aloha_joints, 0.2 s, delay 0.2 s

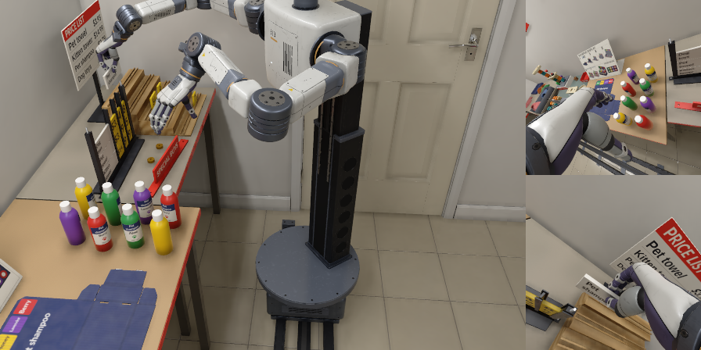R joints 78 87 -82 96 57 -63 54, 517 -591 1074, -1 -5 -100, 80 -60 2, 2, tips 15 37 124, 23 55 125, 7 54 125, -10 40 60, -20 38 55. L joints 90 24 -80 116 56 -98 86, 502 12 1148, 0 0 -100, -100 0 0, 96, tips 15 12 123, 21 -106 124, 4 -106 125, -13 -107 122, -28 -104 102. Torso joints 792. Base. Camera 884 1160 1855, -40 -69 -61, -86 52 -2
[1.563, 0.415, -1.403, 2.016, 0.984, -1.714, 1.508, 1.00, 0.015, 0.012, 0.123, 0.021, -0.106, 0.124, 0.004, -0.106, 0.125, -0.013, -0.107, 0.122, -0.028, -0.104, 0.102, 1.364, 1.513, -1.426, 1.676, 1.003, -1.107, 0.934, 0.03, 0.015, 0.037, 0.124, 0.023, 0.055, 0.125, 0.007, 0.054, 0.125, -0.010, 0.040, 0.060, -0.020, 0.038, 0.055, 0.792, 0.000, 0.000, 0.000]

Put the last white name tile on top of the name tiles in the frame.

[1.563, 0.416, -1.403, 2.017, 0.983, -1.714, 1.507, 1.00, 0.015, 0.012, 0.123, 0.021, -0.106, 0.124, 0.004, -0.106, 0.125, -0.013, -0.107, 0.122, -0.028, -0.104, 0.102, 1.396, 1.310, -1.370, 1.727, 0.919, -1.334, 1.094, 0.00, 0.018, 0.059, 0.115, 0.021, 0.045, 0.121, 0.005, 0.044, 0.120, -0.010, 0.040, 0.060, -0.020, 0.038, 0.055, 0.792, 0.000, 0.000, 0.000]
